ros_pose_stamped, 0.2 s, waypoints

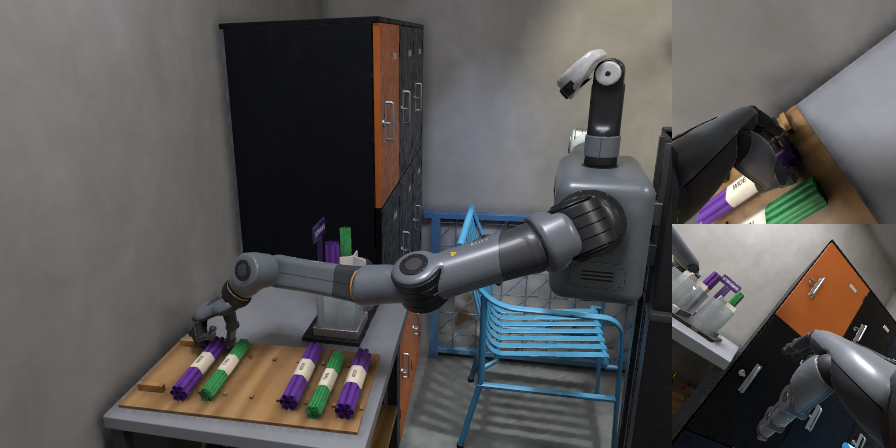R 292 -271 62, 78 1 -62, 62 0 78, 96, tips 17 -13 122, 29 106 123, 6 107 125, -18 107 121. L 811 293 33, 4 0 -100, -99 -14 -4, 32, tips 16 -22 123, 26 -71 124, 6 -71 124, -13 -40 64. Base. Camera 136 1256 663, 35 -89 -30, -93 -36 -4
right_pose: {position: {x: 0.2917, y: -0.2713, z: 0.0618}, orientation: {x: 0.634, y: 0.639, z: 0.312, w: 0.304}}
right_gripper: {position: 0.0960}
right_thumb: {thumb_x: 0.0169, thumb_y: -0.0127, thumb_z: 0.1219}
right_index: {index_x: 0.0291, index_y: 0.1060, index_z: 0.1235}
right_middle: {middle_x: 0.0056, middle_y: 0.1070, middle_z: 0.1246}
right_ring: {ring_x: -0.0180, ring_y: 0.1068, ring_z: 0.1211}
left_pose: {position: {x: 0.8114, y: 0.2929, z: 0.0326}, orientation: {x: -0.755, y: 0.655, z: -0.014, w: 0.013}}
left_gripper: {position: 0.0321}
left_thumb: {thumb_x: 0.0164, thumb_y: -0.0225, thumb_z: 0.1233}
left_index: {index_x: 0.0257, index_y: -0.0712, index_z: 0.1244}
left_middle: {middle_x: 0.0056, middle_y: -0.0711, middle_z: 0.1244}
left_ring: {ring_x: -0.0132, ring_y: -0.0405, ring_z: 0.0644}
base: {forward: 0.0000, left: 0.0000, turn_left: 0.000}

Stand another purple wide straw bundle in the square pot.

right_pose: {position: {x: 0.2918, y: -0.2714, z: 0.0618}, orientation: {x: 0.634, y: 0.639, z: 0.312, w: 0.304}}
right_thumb: {thumb_x: 0.0168, thumb_y: -0.0127, thumb_z: 0.1219}
left_pose: {position: {x: 0.8115, y: 0.2928, z: 0.0399}, orientation: {x: -0.755, y: 0.655, z: -0.015, w: 0.012}}
left_gripper: {position: 0.0171}
left_thumb: {thumb_x: 0.0174, thumb_y: -0.0351, thumb_z: 0.1205}
left_index: {index_x: 0.0257, index_y: -0.0657, index_z: 0.1235}
left_middle: {middle_x: 0.0056, middle_y: -0.0646, middle_z: 0.1225}
left_ring: {ring_x: -0.0132, ring_y: -0.0404, ring_z: 0.0615}
